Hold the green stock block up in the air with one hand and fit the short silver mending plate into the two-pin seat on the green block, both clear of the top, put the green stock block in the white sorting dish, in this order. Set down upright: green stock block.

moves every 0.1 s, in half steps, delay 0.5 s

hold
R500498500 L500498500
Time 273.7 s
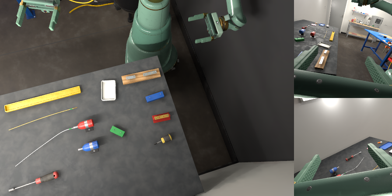C573 R405687369488508401401504512110e451690483 L561739407403508476476498597110e591686469

hold
Le496512509
Le493520516
Le491524517
Re497512502 Le491524517
Re496514500 Le491526517
Re496516500 Le492528518
Re494518501 Le492532518
R501498502e493520499 L503498501e492534518
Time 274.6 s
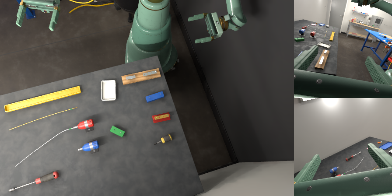C573 R405687369488508401401504512110e450691483 L561739407403508476476498597110e590689472

Re493522499 Le492534518
Re492524498 Le494536517
Re492528498 Le495538519
Re491530496 Le496540518
Re490530494 Le495540516
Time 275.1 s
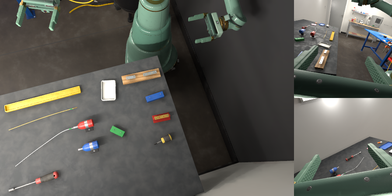C573 R405686369488508401401504512110e449696484 L561739407403508476476498597110e587697477

Re488532495 L500498500e497540515
Re487534494 Le497542515
Re484536493 Le499544514
Re483538491 Le501546513
Re482538492 Le502546512
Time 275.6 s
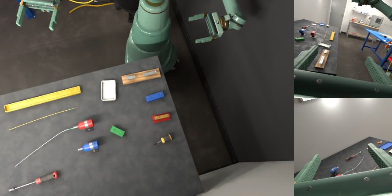C573 R405686369488508401401504512110e446703483 L561739407403508476476498597110e586707482

Re481538490 L500498500e504546511
Re478536490 Le505546509
R501498502e478536490 Le505546509
Re477536488 Le507546508
Re474534487 Le507546505
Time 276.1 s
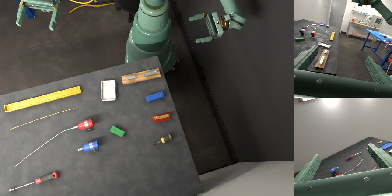C573 R405686369488508401401504512110e442713481 L561739407403508476476498597110e586719486

Re473532488 L501498502e507544505
R500500500e474530487 Le509542504
Re474530487 Le510542501
Re473528488 L502500499e509542500
Re473526488 Le509542500
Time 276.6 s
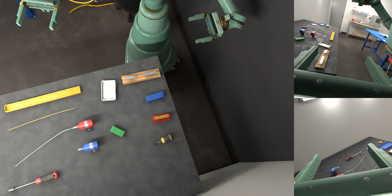C573 R405686369488508401401504512110e436722478 L561738407403508476476498597110e587731488

Re472524486 Le511540499
Re472524486 Le511540499
Re473522488 Le511540496
R501500502e473520488 Le511540496
Re473520485 Le510540494
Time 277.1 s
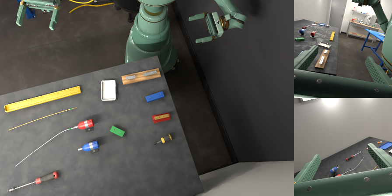C573 R405686369488508401401504512110e429730475 L561738407403508476476498597110e590743488

R500500500e473520485 L501498502e512540493
Re473518485 Le514540492
R500500500e473516485 Le513540490
Re475516484 Le515540489
R500500500e476514486 Le514540488
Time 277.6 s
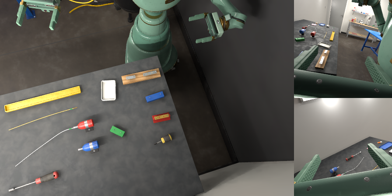C573 R405686369488508401401504512110e421735471 L561739407403508476476498597110e593753487

Re478514485 Le515538487
R500500500e478512485 Le515538487
Re479512484 Le514538485
Re482512485 Le515538482
Re482512485 Le515536482
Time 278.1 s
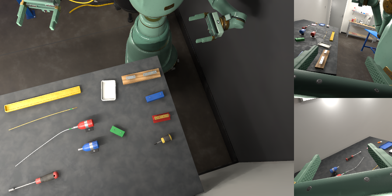C573 R405686369488508401401504512110e414739467 L561738407403508476476498597110e597764484

R500500500e484510484 Le515536482
Re485510486 L501500502e516536479
Re487510485 Le518536478
R500500500e488510484 L500500500e517534477
Re490508487 Le520526482
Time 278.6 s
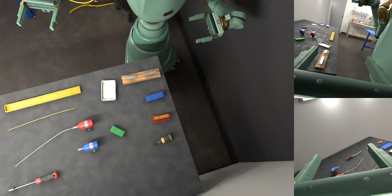C573 R405686369488508401401504512110e409742463 L561738407403508476476498597110e601773480

R500500500e493508488 Le525520488
R501500502e494506490 Le530516492
Re495506491 L501502502e531514494
Re495506491 Le531510494
Re496504493 Le528508496
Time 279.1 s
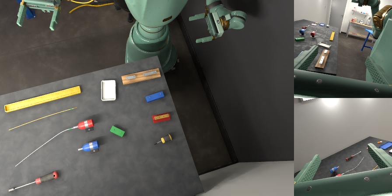C573 R405686369488508401401504512110e405744459 L561738407403508476476498597110e606782474

R500502500e497504495 Le525506495
Re499504494 Le520506495
hold
Re498502497 Le512504498
hold
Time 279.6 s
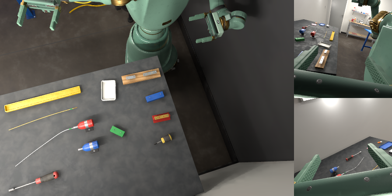C573 R405686369488508401401504512110e404746457 L561739407403508476476498597110e614785472

L500502500
L500500500
hold
hold
hold
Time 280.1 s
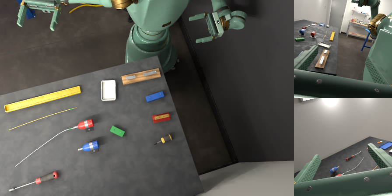C573 R405687369488508401401504512110e403746456 L561739407403508476476498597110e618786471

R506516503505494502500 L495504498501502497500e511496496
R511536507512488505500 L487508494499502494496e519492494
R517562509521480509500 L481514488500502491500e522486490
R525584511529474511496 L476518486500502488497e523480487
R530600513536466514500 L467522482502502483500e524474477
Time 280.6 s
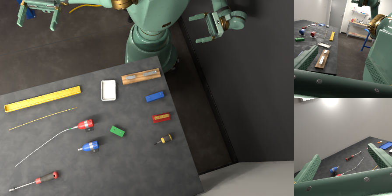C573 R405687369488508401401504512110e403746456 L561739407403508476476498597110e618786471

R534608511538462518497 L461526476502504478495e523468468
R536612507536460519500 L455530473501504477500e523462459
R539614501532460521497 L451534470501504477495e523456455
R542610492522462527500 L451534470502502476500e521452451
R542604485512466533497 L451532470503502477495e505456449
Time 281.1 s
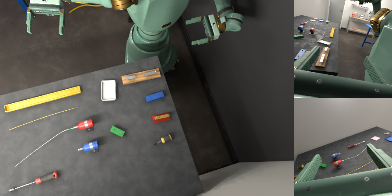C573 R410704371506528404400495493106e407750463 L555743404404517478478500598103e624782467

R543598474496472537500 L449532471504502479500
R543590462481478540496 L447530471503502480495e481468446
R546580447472488539500 L447530471504500482500e490456446
R546568435470498536496 L447528471506500485495e495444447
R546558428480508525500e525558463 L447528471506500487500e492442449
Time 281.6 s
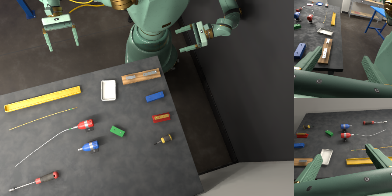C573 R421734370527552419412479457097e411752469 L543751396409537482482502598088e628770455

R546550423491514512496 L447526471505498488494e484442452
R547544416505518497500 L447528471503498489500e480442452
R548538411515520487496 L447528471503498489495e476438449
R548530406522514478500 L446528469502496487500e470436451
R547526404526506474496 L447526471500496488494e461438455
